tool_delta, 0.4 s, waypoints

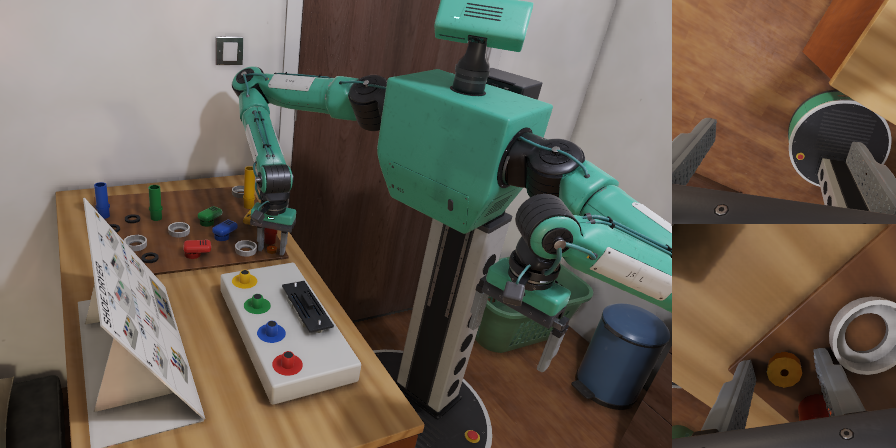R -89 810 1268, 0 100 1, -98 0 19, 50. L 330 553 657, 1 100 0, -71 0 71, 110. Base. Camera 833, 5 49 87, 99 -11 0

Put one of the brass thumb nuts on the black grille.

R500500500500500500452 L500500500500500500500 B500500500
